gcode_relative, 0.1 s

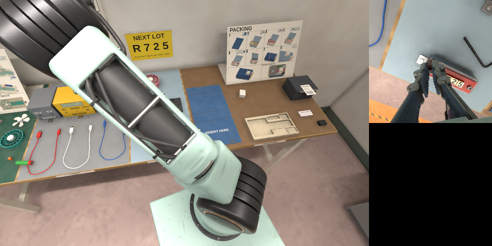R 401 118 54, 1 1 -100, 51 -86 -1, 9. Base. Camera -13 111 754, 52 -19 -83, -35 -94 0

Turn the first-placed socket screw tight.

G91 G1 X-0.3 Y0.8 Z0.0 A-0.2 B-0.3 C9.9 S23.7
